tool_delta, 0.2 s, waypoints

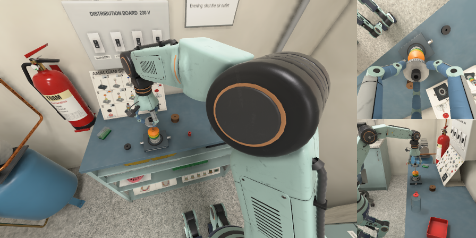R -127 393 374, -1 100 0, -61 0 79, 49, tips 0 -32 146, 28 15 146, -29 17 146. Base. Head -11 46. Camera 573, 0 72 70, 100 0 0

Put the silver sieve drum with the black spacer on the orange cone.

R500500501500500500485t500513495i484490493m516490494 E499500
